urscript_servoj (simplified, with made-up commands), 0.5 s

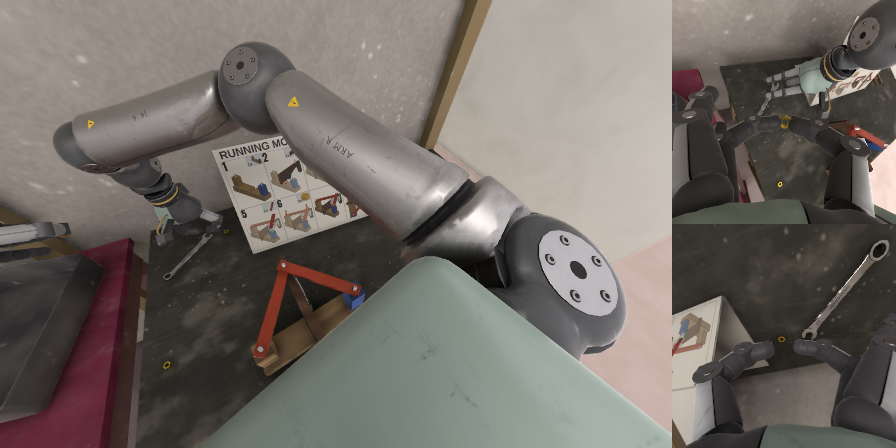R joints 107 -7 -121 61 -73 26 98, 617 5 94, 4 -11 -99, 52 85 -7, 20, tips 0 -20 129, 23 103 129, 0 18 130, -23 99 132. L joints 115 65 -104 111 -45 19 -153, 592 180 271, 38 -64 -67, -61 -71 34, 7, tips 0 14 129, 23 -78 145, 0 -10 131, -23 -79 145. Torso joints 688. Base. Camera 113 -43 588, 48 -39 -79, -63 -78 0
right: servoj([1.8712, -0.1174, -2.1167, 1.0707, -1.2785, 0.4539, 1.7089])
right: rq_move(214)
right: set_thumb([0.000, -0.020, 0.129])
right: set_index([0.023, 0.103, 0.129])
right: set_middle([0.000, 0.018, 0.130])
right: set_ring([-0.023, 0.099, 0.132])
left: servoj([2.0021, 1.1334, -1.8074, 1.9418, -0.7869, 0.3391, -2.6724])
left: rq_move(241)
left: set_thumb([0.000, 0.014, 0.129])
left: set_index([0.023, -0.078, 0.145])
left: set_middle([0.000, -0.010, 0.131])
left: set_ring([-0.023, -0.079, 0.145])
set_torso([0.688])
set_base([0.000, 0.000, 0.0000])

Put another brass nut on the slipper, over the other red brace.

right: servoj([1.7002, -0.0541, -2.1042, 0.8479, -1.2313, 0.4464, 1.8924])
right: rq_move(215)
right: set_ring([-0.023, 0.103, 0.129])
left: servoj([2.0325, 0.9281, -1.8379, 2.1778, -0.9228, 0.0120, -2.3432])
left: rq_move(255)
left: set_thumb([0.000, 0.012, 0.128])
left: set_index([0.023, -0.084, 0.142])
left: set_middle([0.000, -0.007, 0.129])
left: set_ring([-0.023, -0.085, 0.141])
set_base([0.000, 0.000, 0.0003])
